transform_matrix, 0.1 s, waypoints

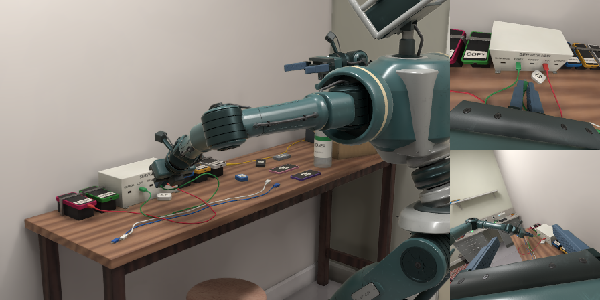R 410 -73 372, 38 92 -7, 92 -38 -5, 110. L 568 346 79, 75 -20 -63, -25 -97 1, 9. Base. Camera -687 1432 599, 66 -71 -25, -73 -68 0
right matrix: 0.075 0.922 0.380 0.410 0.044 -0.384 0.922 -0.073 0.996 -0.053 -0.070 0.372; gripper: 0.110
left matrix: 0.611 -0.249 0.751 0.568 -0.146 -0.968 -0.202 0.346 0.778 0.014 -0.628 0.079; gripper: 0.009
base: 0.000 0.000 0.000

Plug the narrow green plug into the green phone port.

right matrix: 0.076 0.922 0.380 0.410 0.044 -0.384 0.922 -0.073 0.996 -0.053 -0.070 0.372
left matrix: 0.625 -0.048 0.779 0.601 -0.021 -0.999 -0.045 0.448 0.780 0.012 -0.625 0.058; gripper: 0.000
base: 0.001 0.000 -0.001
